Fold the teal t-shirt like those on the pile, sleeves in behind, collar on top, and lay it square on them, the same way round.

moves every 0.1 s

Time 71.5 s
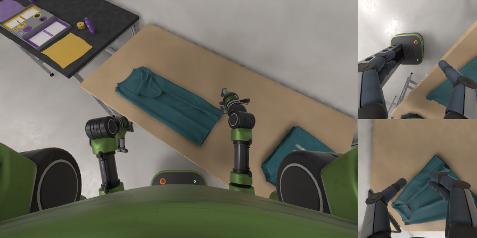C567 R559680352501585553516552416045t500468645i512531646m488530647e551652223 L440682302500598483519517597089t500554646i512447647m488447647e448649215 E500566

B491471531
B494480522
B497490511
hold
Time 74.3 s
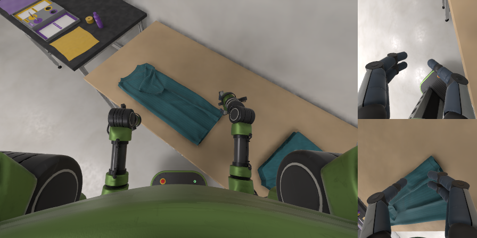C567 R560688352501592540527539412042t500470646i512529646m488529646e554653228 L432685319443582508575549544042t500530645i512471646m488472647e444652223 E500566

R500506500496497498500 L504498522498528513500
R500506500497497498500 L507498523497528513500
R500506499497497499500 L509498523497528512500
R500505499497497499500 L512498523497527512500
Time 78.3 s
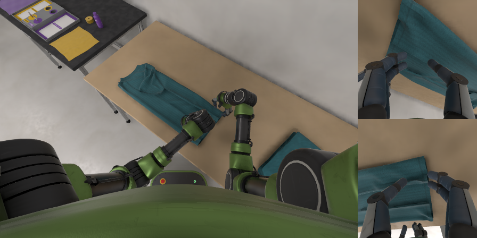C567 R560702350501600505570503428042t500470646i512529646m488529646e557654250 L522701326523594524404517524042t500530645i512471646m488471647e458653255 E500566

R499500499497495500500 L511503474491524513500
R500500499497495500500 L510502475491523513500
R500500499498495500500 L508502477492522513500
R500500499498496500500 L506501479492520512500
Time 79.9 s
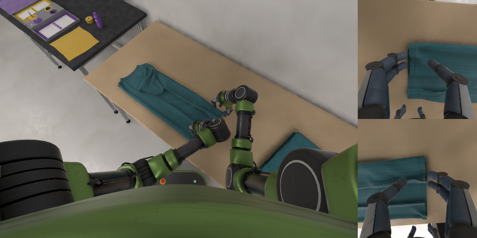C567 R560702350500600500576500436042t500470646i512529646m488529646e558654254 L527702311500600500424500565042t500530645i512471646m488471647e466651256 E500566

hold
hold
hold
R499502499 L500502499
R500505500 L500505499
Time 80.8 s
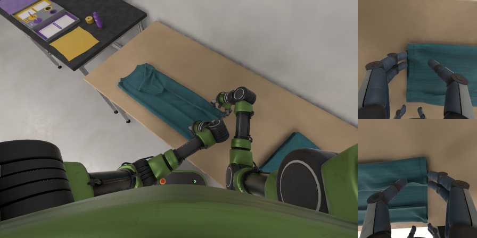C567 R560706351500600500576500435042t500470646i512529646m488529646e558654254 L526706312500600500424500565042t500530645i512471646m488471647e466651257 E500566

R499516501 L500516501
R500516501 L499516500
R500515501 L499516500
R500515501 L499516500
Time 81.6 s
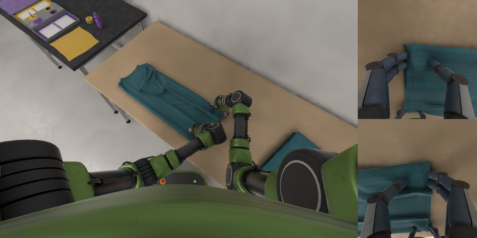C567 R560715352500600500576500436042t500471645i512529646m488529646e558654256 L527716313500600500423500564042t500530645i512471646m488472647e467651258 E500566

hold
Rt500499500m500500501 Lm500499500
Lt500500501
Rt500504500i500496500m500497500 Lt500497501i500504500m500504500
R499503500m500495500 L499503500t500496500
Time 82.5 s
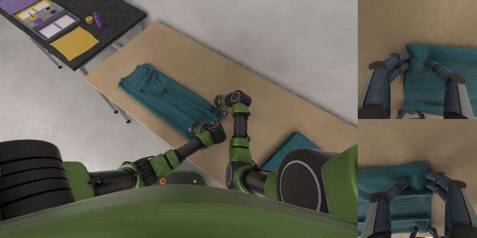C567 R560715353500600500576500436031t500476645i512523646m488524646e558654257 L526715314500600501423499564031t500525645i512477646m488478646e467651258 E500566

R497503501t500504500i500496500m500496500 L497504501t500496500i500504500m500505500
Rt500504500i500496500m500496500 L497503501t500496500i500504500m500505500
R498503500t500504500i500496500 L496503501t500496500i500504500m500505500
R497503501i500496500m500496500 L496504501i500504500m500505500
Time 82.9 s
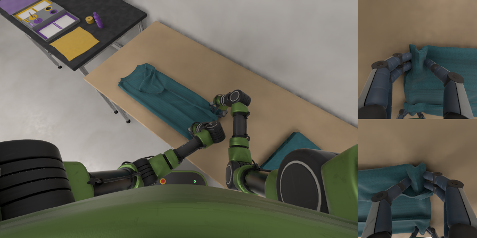C567 R559715354500600500576500436023t500480645i512519646m488520646e558653257 L526715314500600500424499564022t500521645i512481646m488483646e466651258 E500566

Rt500504501i500496501 L497504501t500497500i500504500m500505500
R498503500i500496501m500497501 L497503501t500497501i500504501m500505500
R498503500t500504501i500495500m500497501 L497503501t500497501i500504501m500504500
R497503501t500505500i500494499m500496500 L496503501t500497501i500504500m500505500
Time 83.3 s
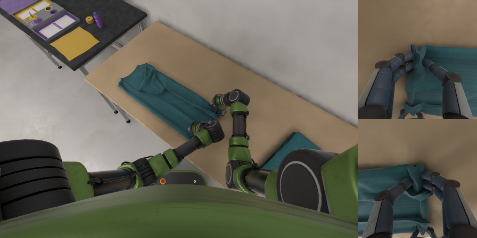C567 R558715355500600500577500436016t500484646i512516647m488517647e558653258 L525715315500600500423500564014t500518645i512485647m488488647e466651258 E500566

Rt500505500i500493499m500495500 L497504501t500496501i500505500m500505500
Rt500505500m500495500 L497504501t500496500i500506500m500505500
Rt500499500i500494500m500495500 L498504500t500496500m500506500
Ri500493499m500494499 Lt500501500i500506499m500506499
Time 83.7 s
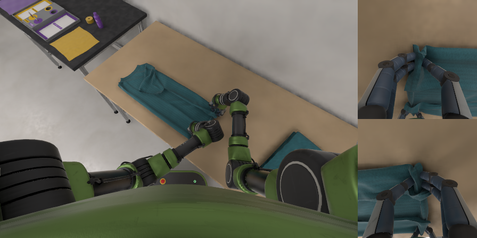C567 R557715355500600500576500436011t500485646i512513648m488514647e558653259 L524715316500600500423500564008t500515645i512489647m488491648e466651258 E500566

Ri500492499m500493500 Li500507499m500507499
Ri500492499 Lm500507499
Ri500492499m500494500 Li500506499m500507499
Ri500494499m500493499 Li500506499
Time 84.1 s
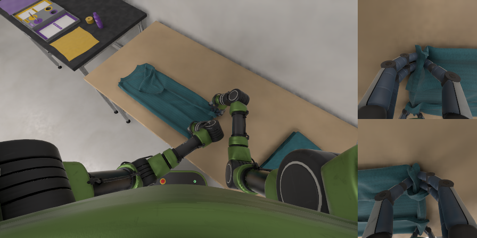C567 R557715355500600500577500436009t500483646i512508648m488510648e558653259 L524715316500600500424500564006t500517645i512493647m488495648e465651258 E500566

Ri500496499m500497499 Lm500502499
Rt500510496i500490495m500491496 Li500506499m500501499
Rt500518492i500483492m500485493 Lt500495499i500505498m500506498
Rt500524488i500479489m500481490 Lt500487495i500511495m500513494
R499503499m500482491 Lt500479490i500517491m500519490
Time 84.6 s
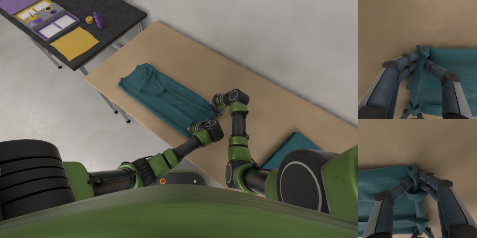C567 R557715355500600500576500436004t500486644i512506647m488507646e558653259 L524715315500600500424500564003t500516645i512495647m488496647e465651258 E500566

Rt500521490 Lt500478489i500518490m500520489
Lm500519490
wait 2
R499500499 L498500499
R498497500 L497497500500500499500
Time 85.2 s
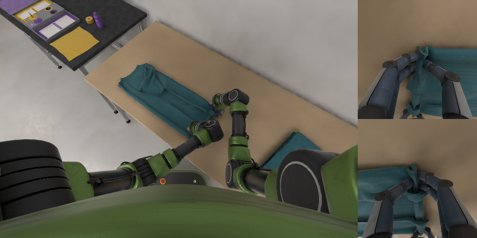C567 R557715355500600500576500436004t500486644i512506647m488507646e558653258 L524715315500600500424500565000t500514644i512496646m488498646e465651258 E500566

R497493501501500499500 L495493501501500499500
R495488502502500498500 L494488502502500499500
R493482503503500498500 L493482503503500498500
R491478504504500497500 L492478504503500497500
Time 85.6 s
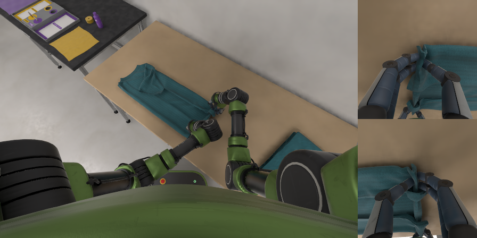C567 R556711356502600502576500436003t500486644i512506647m488507646e558653257 L522711316502600503424500565000t500514644i512496646m488498646e463652256 E500566

R490475505504500497500 L490476505504500497500
R489473506504500496500 L489473507504500496500
R488471508504500496500 L488471508505500496500
R487469509505500495500 L487469509505500495500
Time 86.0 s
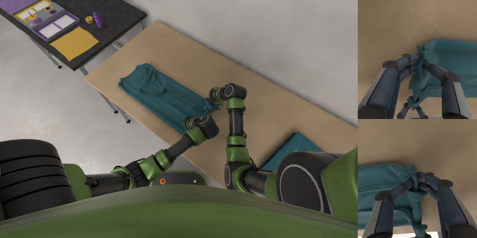C567 R552702358507600507576499436003t500486644i512506647m488507646e557653257 L519702319507599508424500565000t500514644i512496646m488499646e459653254 E500566

R485466510506500494500 L485467510506500494500
R484464511506500493500 L483466510506500493500
R482463512506501493500 L482464511506500493500
R481464513505501493500 L481465512505501493500
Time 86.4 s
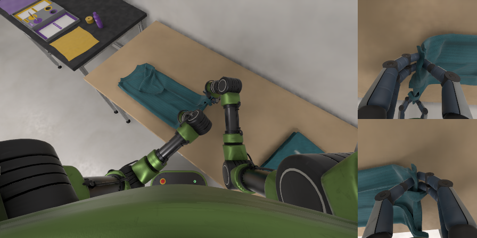C567 R547689363515598514576498435003t500486644i512506647m488507646e556653259 L514689323515598514424502565000t500514644i512496646m488499646e454654251 E500566

R480465513505501493500 L481465514505501493500
R480466514505500493500 L480466515505501493500
R479466516505500493500 L479466516505500493500
R478467516504501493500 L478468516505500493500
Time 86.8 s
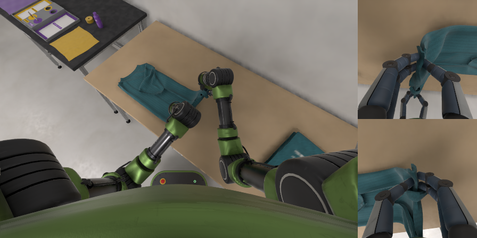C567 R540678368523595519575495435003t500486644i512506647m488507646e553652264 L507678329524595519425506566000t500514644i512496646m488499646e451654249 E500566

R479470516504501493500 L479471515504501494500
R481474514503501494500 L481475513503501495500
R485480510502501496500 L485480511502501496500
R489485508502500497500 L489485508502500497500
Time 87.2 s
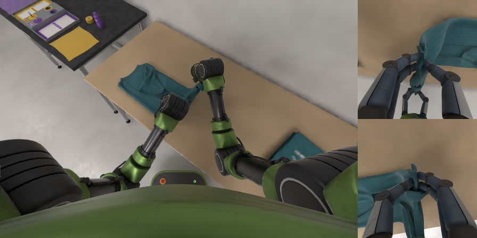C567 R535669373530593522574492433003t500486644i512506647m488507646e550650271 L501669334530593522426508567000t500514644i512496646m488499646e450654249 E500566

R494491504 L493491504
R497496501
hold
L500499499
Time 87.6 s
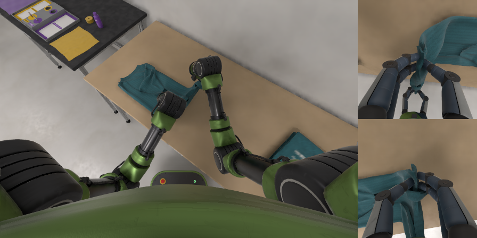C567 R533667374531592523574492434003t500486644i512506647m488507646e549649273 L500668335531592523426508567000t500514644i512496646m488499646e449654249 E500566

hold
hold
hold
hold
R501500499
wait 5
B502502500
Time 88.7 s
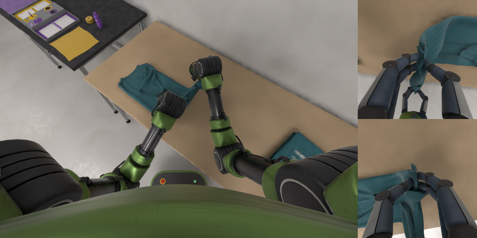C567 R534668374531592523574492434003t500486644i512506647m488507646e549649273 L500668335531592523426508567000t500514644i512496646m488499646e449654249 E500566

B506508500
B513516500
B521525500
B527533500
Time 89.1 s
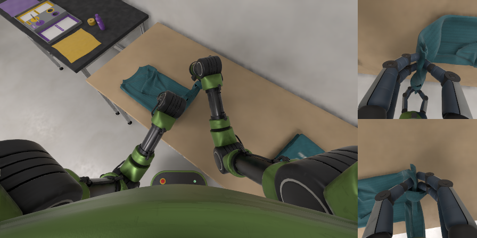C567 R533667375530592523574492434003t500486644i512506647m488507646e547649275 L499667336530592523426508567000t500514644i512496646m488499646e448654251 E500566

B532540500
B536545500
B540548500
B541550501
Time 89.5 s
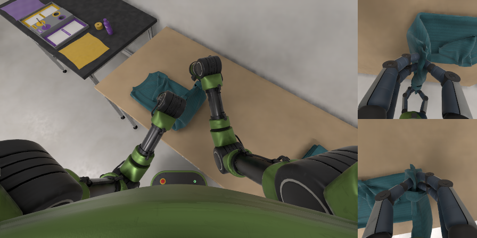C567 R533668375531592523574492434003t500486644i512506647m488507646e549649273 L500668335531592523426508567000t500514644i512496646m488499646e450654250 E500566

B542551501
B541551500
B540548500
B536544500
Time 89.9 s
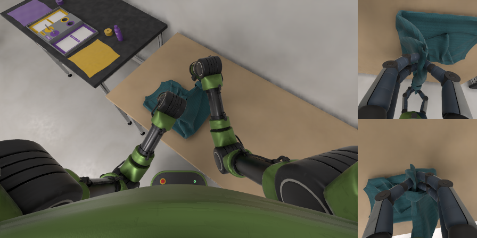C567 R534668374531592523574492434003t500486644i512506647m488507646e549649272 L500668335531592523426508567000t500514644i512496646m488499646e450654249 E500566

B532539500
B526533500
B521525500
B514517500
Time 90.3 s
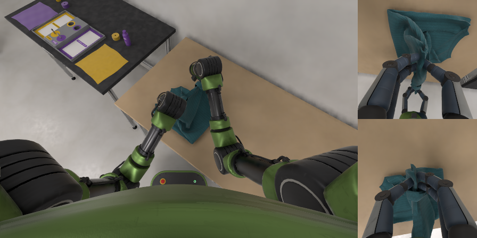C567 R534668374531592523574491434003t500486644i512506647m488507646e550649272 L501668334531592523426509567000t500514644i512496646m488499646e451654248 E500566

B507508500
hold
hold
hold
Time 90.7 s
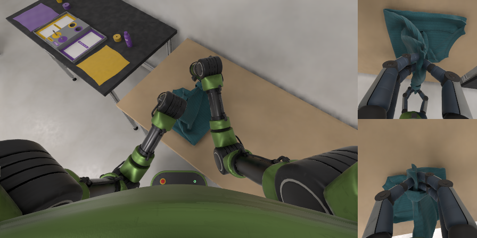C567 R534668374531592523574492434003t500486644i512506647m488507646e549649273 L500668335531592523426508567000t500514644i512496646m488499646e449654249 E500566

hold
hold
hold
hold
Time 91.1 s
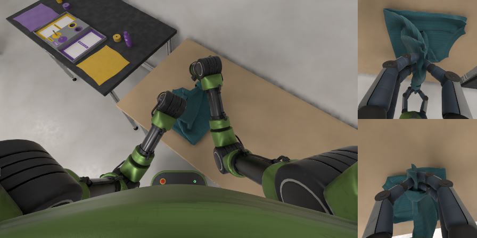C567 R534668374531592523574492434003t500486644i512506647m488507646e549649273 L500668335531592523426508567000t500514644i512496646m488499646e450654249 E500566

hold
hold
hold
hold
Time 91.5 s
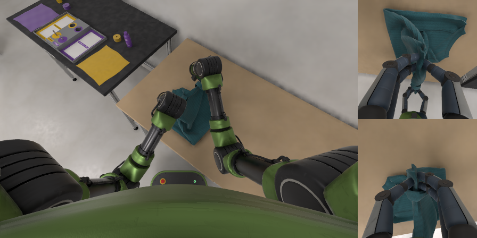C567 R533668374531592523574492434003t500486644i512506647m488507646e549649273 L500668335531592523426508567000t500514644i512496646m488499646e449654249 E500566

R498502501499500500500 L498502500499500500500
R496505502498501500500 L497505501498501500500
R494509503497501500500 L495509503497501500500
R493512505496502500500 L493512504496501500500
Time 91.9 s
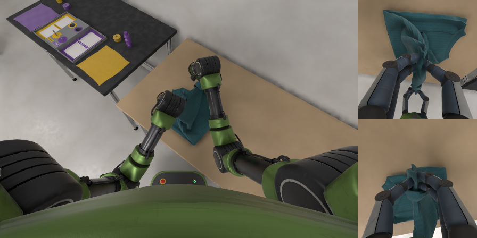C567 R532669375531593521574490433003t500486644i512506647m488507646e548649274 L499669335531593521426510567000t500514644i512496646m488499646e449654250 E500566

R491516506494502500500 L490516506494501499500
R489519507492502499500 L488520507492502499500
R487522508491502499500 L487523509491502499500
R486525509491502499500 L486525509491502499500
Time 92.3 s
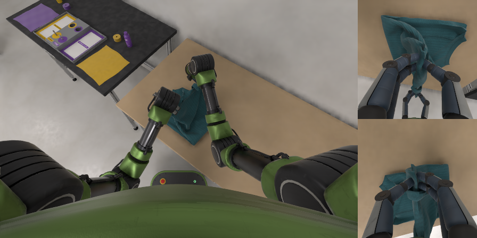C567 R529676377532594511572484433003t500486644i512506647m488507646e546647280 L496676338532594512428516567000t500514643i512496646m488499646e450654251 E500566

R485527510491502499500 L486526509491502499500t500481491
R485528510490502499500 L485527509490502499500
R485529509490502499500 L485528510490502499500
R486529509490501499500 L485530510490502499500
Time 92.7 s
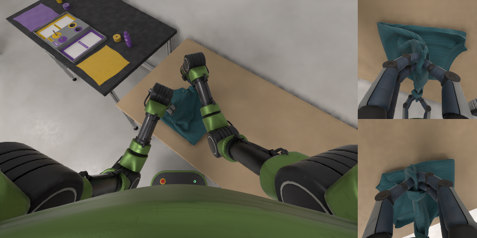C567 R524686381533594499570474433003t500487644i512506647m488507646e543642288 L491686341533594499430525567000t500514643i512496646m488499646e450654254 E500566

R486529509490501499500 L486530509490501499500
R487528508491501499500 L487528508490501498500
R488526507491501499500 L488527507491501499500
R490525506492501499500 L489525507492501499500
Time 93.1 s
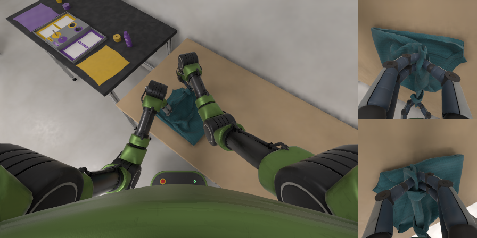C567 R519697384535593487568465436003t500487644i512506647m488507647e539635297 L486696344535593487431535564000t500514643i512496646m488499646e451653259 E500566

R491523506493501500500 L491524505493501499500
R492522505494500500500 L492522505494500499500
R494518504495500500500 L494519503495500500500
R495515502496500500500 L495515503496500500500
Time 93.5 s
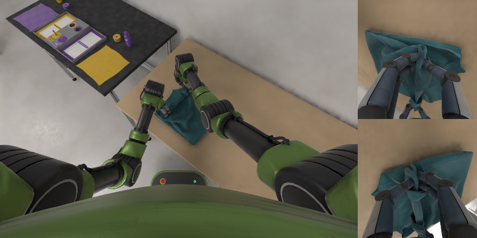C567 R516705386536591479568459439003t500487644i512506647m488507647e535627306 L483705346536591479432541561000t500514643i512496646m488499646e452652264 E500566

R497511501 L497511502
R498507500498500500500 L498508501498500500500
hold
R500501499
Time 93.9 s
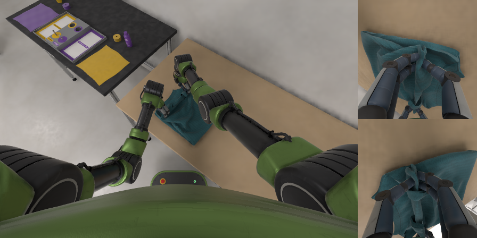C567 R515708386536590476568457440003t500487643i512506647m488508647e533621312 L482708347536590476432542560000t500513643i512496646m488499646e452652266 E500566

L500500499
hold
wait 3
R501498498
hold
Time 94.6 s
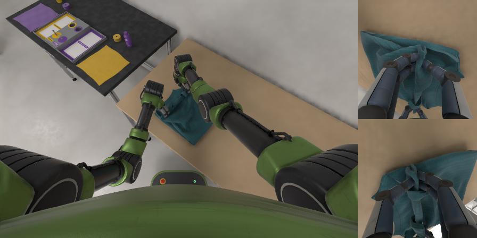C567 R515708387536590476568457440003t500487643i512506647m488508647e533620312 L482708347536590476432542560000t500513643i512496646m488499646e452652266 E500566

L501499499
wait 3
R500499498t500517493i500484492m500486493 Lt500484493i500513493m500513493
R500499497t500502498i500501497m500502497 Lt500499499i500496499m500495499
Rt500484502i500520500m500519500 Lt500515502i500482501m500479501
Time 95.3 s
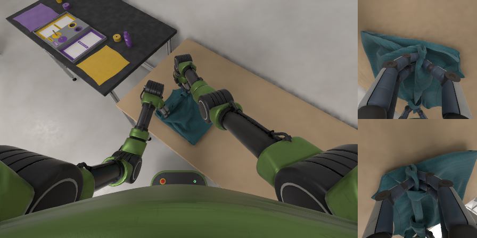C567 R515708386536590476568457440004t500487643i512508647m488509646e533621311 L482708347536590476432542560000t500513643i512495646m488497646e452652266 E500566

Rt500478502i500526499m500523500 Lt500522502i500475500m500475500
Rt500477502i500523500m500523501 Lt500520502i500477501m500478501
Rt500489500m500513500 Lt500510501i500483500m500483500
Rt500497500i500505500m500505500 Li500491500
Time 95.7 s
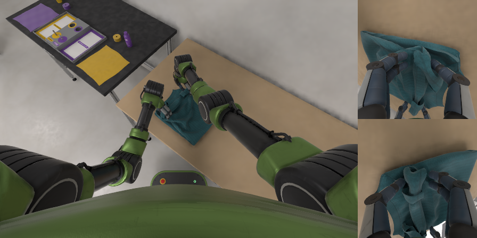C567 R515708386536590476568457440052t500464645i512533647m488533647e533621311 L482708347536590476432542560047t500535646i512470647m488471647e452652266 E500566

Li500496500
Lm500498500
hold
R500498499
R499498499 L499500500
R498498500 L498499501
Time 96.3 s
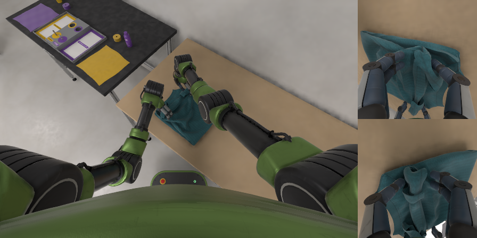C567 R515708386536590476568457440052t500465645i512534647m488534647e533621311 L482708347536590476432542560052t500535646i512466647m488466647e452652266 E500566

R498498501 L497499502
R497498501 L497498502
R497498501 L497498502
R496498501501500501500 L496498502
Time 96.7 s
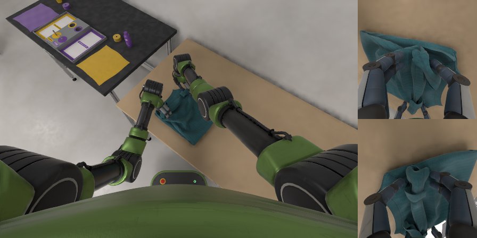C567 R514708387536590476568457440052t500465645i512534647m488534647e532618313 L481708348536590476432542560052t500535646i512466647m488466647e452652266 E500566

R496497502 L496498503501500501500
R496496502502500502500 L496497503502500502500
R496495502502500502500 L496496503502500503500
R496494502502500504500 L495494503502500504500
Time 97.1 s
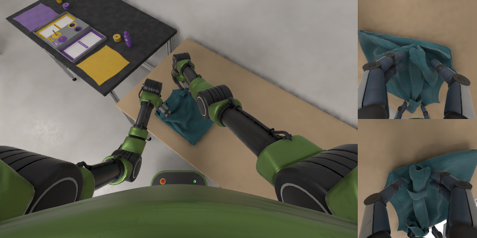C567 R513707388534591478568460439052t500465645i512534647m488534647e532618313 L480707349534591478432540561052t500535646i512466647m488466647e452651267 E500566

R495492503503500506500 L495492504503500506500
R495490504504500508500 L495491504504500507500
R495489504505499508500 L495489504505500508500
R495488503506499509500 L494488504506499509500
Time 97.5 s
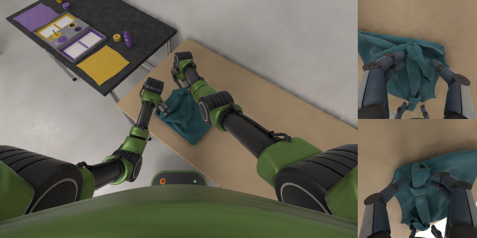C567 R510704390527595482572468438052t500465645i512534647m488534647e534623310 L477704351527595482429532562052t500535646i512466647m488466647e452651267 E500566

R496487502507499511500 L495488504507499511500
R497488502507500512500 L496488503507499512500
R497489502507500513500 L497489502507500513500
R497491502507500512500 L497491502507500513500
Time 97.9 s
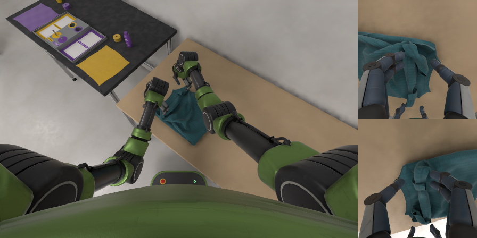C567 R508701392514599490575483436052t500465645i512534647m488534647e538630304 L475701353514599490425517564052t500535646i512466647m488466647e453652266 E500566

R498493501507500511500 L498493501507500511500
R499495500507500509500 L499495500507500509500
R500497499506500507500 L500497499506500507500
R500498499504500505500 L500499499504500505500
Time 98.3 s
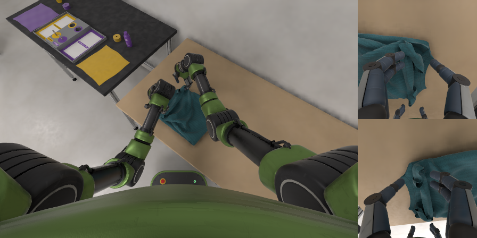C567 R507699393502600498576497436052t500465645i512534647m488534647e542635299 L474699354502600498424503564052t500535646i512466647m488466647e454652264 E500566

hold
hold
hold
hold
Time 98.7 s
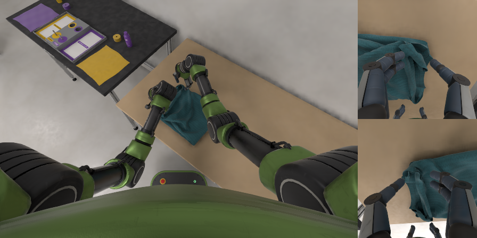C567 R507699393500600500576500436052t500465645i512534647m488534647e542636298 L474699354500600500423500564052t500535646i512466647m488466647e454652263 E500566

hold
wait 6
Rt500496500i500504500m500505500 L501499499500500499500t500504500i500496500m500496500
R499499500500500499500t500491500i500509500m500509500 L503500498t500512500i500488500m500488500
R498500500499500498500 L504501498499500498500
